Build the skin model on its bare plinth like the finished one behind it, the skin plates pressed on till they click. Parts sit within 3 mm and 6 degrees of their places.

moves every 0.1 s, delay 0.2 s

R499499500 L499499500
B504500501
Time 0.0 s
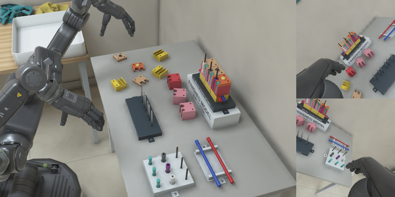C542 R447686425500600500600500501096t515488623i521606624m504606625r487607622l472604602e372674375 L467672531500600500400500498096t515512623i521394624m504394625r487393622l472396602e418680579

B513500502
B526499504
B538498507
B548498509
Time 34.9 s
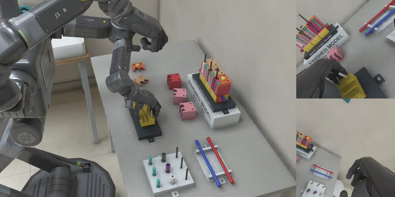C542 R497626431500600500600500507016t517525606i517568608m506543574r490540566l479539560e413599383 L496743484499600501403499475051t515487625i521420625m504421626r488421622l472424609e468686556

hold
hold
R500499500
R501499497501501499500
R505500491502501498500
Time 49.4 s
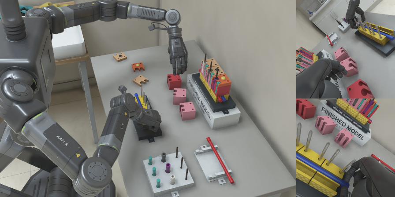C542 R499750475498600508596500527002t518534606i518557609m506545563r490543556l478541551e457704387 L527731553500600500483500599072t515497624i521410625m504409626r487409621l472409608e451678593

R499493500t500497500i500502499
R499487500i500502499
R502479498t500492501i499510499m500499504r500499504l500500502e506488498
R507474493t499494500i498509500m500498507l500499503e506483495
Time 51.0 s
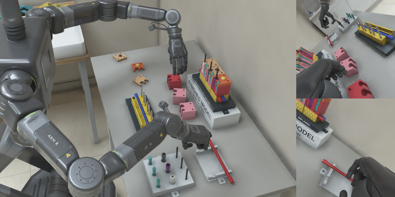C542 R547736436511599506595487527015t517526607i518569608m506543574r490540565l479539559e456689376 L527731553501600500483500599072t515497624i521410625m504409626r487409621l472409608e451678593

R548523460500500495500
R544526463500500495500
R535524471499500496500
R524520481
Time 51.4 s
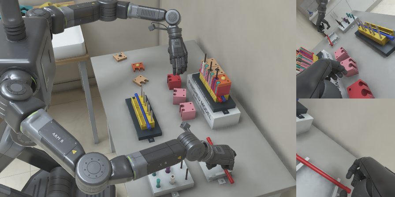C542 R564743422517598506595482527015t517526607i518569608m506543574r490540566l479540559e459691381 L527731553501600500483500599072t515497624i521410625m504409626r487409621l472409608e451678593

R513512490499500498500
hold
R500500499
R499499501
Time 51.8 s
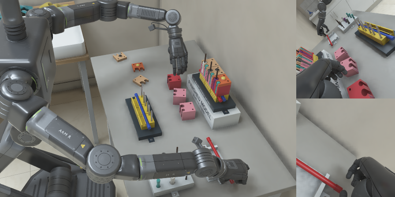C542 R573750414520598506594479527015t517526607i518569608m506543574r490540566l479540559e465694391 L527731553500600500483500599072t515497624i521410625m504409626r487409621l472409608e451678593

hold
Li500499500
Lt500501500i500497500m500499500r500501500
Lt500506500i501492500m501495500r500516497l501507502
Lt500511500i502489500m501490500r501543479l504532499
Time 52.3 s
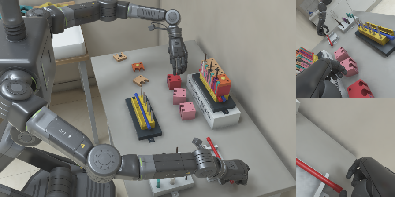C542 R573750414520598505594479527015t517526607i518569608m506543574r490540566l479540559e465694392 L527731553500600500483500599073t515498624i521409625m504409626r487409621l472409608e451678593

Lt500513499i502490500m502487500r502546459l507551477
Li501492499m502489500r503530450l505541456
Ll502518456
Ll500501477
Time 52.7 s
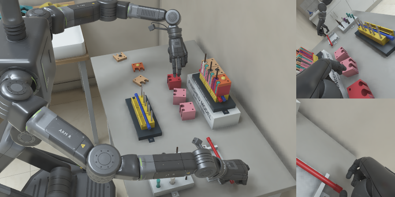C542 R573750415520598505594479527015t517526607i518569608m506543574r490540566l479540559e465694392 L527731553500600500483500599096t515511623i523396625m506396626r489459581l479461587e451678593

Lr500500497l500499491
Ll500499497
Ll500499497
Ll501500498
hold
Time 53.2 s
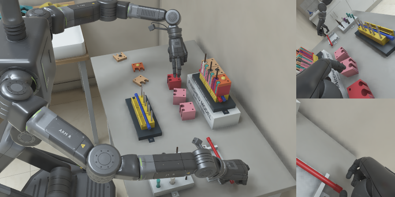C542 R573750414520598505594479527015t517526607i518569608m506543574r490540566l479540559e465694392 L527731553500600500483500599096t515512623i523394624m507394626r490460567l479461560e451678593

Ll501500499
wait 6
R498505501t500504500i500495500 Lt500491501i500508501m500505499
R498512501501500500500t500505500 Lm500510499
R498516501i500495500 Lt500492501i500507501m500511500
R498513500i500495500 Lt500496500i500505500m500506500
R499507500i501495500 Lt500495501i500503501r500500499
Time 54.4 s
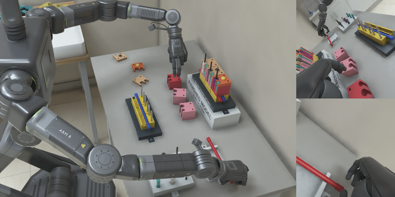C542 R573752415520598506594479527011t517529607i518565608m506543574r490540566l479540559e465695392 L527731553501600500483500599090t515505624i523401625m507399625r490460567l479461560e451678593

R499502500t500502500i501495500 Lt500486501i500507501m500505500r500500497l500500498
Rt500503500i501494500 Lt500499500i500501500m500501500r501500500l500499500
Rt500504500i500495500 Lt500504499r500500501l500500501
Rt500501498i500497498 Lt500507499l500500501
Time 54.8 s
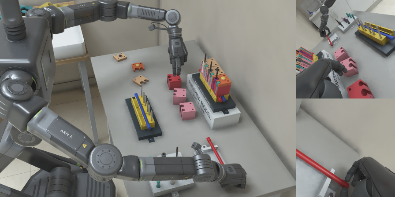C542 R573756415520598506594479527005t517531607i518559608m506543574r490540566l479540559e465697394 L527731553500600500483500599076t515497625i523406626m507406625r490460565l479461559e451678593

Rt501507495i501492494m500500498r500500498l500500498
Rt502513492i503488491m500500497r500500497
R498497500t502515493i503487492m500500497l500500497
R498489500t502515492i503485491m500500497r500500497
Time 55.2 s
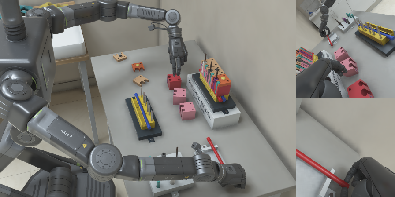C542 R573756415520598506594479527003t517532606i518557608m506543573r490540566l479540559e465697394 L527731553501600500483500599079t515500624i523406626m507406625r490460566l478461560e451678593

R499479500m500500497r500500497l501501498
R498465501m500500497r500500497l501501498e499482486
R495456504m500500497r500500497l500501498
R482451512500500501500
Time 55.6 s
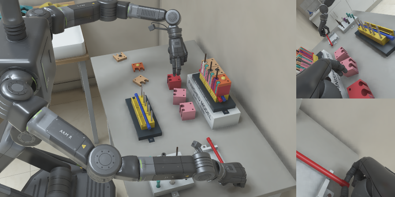C542 R573751415520598506594479527001t518534606i519557608m507544569r490540561l479540555e465694391 L527731553500600500483500599079t515500624i523406626m507406625r490460566l478461560e451678593

R469453523500500503500t501514493m500500497r500501497l500500498
R456458533501500504500
R449462539501501505500m500500497l500501498
R443468542501500505500m500501498r499501499
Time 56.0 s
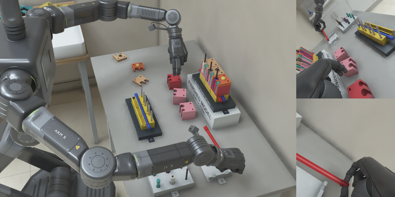C542 R567736419519598506594480527001t518534606i519557608m507544566r490540559l479541553e462688383 L527731553500600500483500599079t515500624i523406626m507406625r490460566l478461560e451678593

R442472544501500505500
R441478545501500506500e494493491
R440481546501500506500r500501499l500500499e499493497
R439485546501500506500e502496501
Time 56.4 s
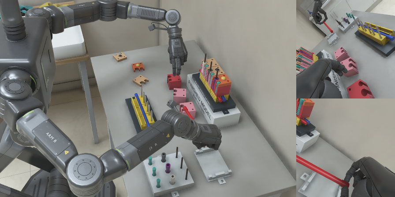C542 R544723436513599507596485526002t517534606i519557608m507544563r490542557l478542552e455683373 L527731553500600500483500599079t515500624i523406626m507406625r490460566l478461560e451678593

R438489547501500506500e506500506
R438496548501500506500e510504512
R438503547501500507500e513507517
R442514544501500506500e513513520
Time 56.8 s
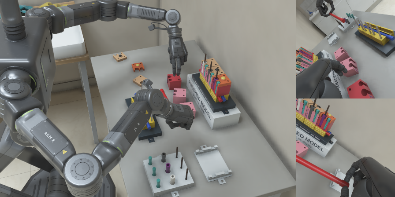C542 R521718453507599508596491525002t517534606i519557608m507545563r490542556l478542551e457682375 L527731553500600500483500599079t515500624i523406626m507406625r490460566l478461560e451678593

R447526540501500506500e512520522
R460538530501500504500e506525519
R472545521501500503500e500527514
R486540510
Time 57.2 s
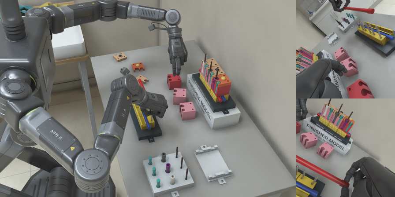C542 R502722468501600509597497525002t517534606i519557608m507545563r490542556l478542551e460687380 L527731553500600500483500599079t515500624i523406626m507406625r490460566l478461560e451678593

R494530503
R498516499
hold
hold
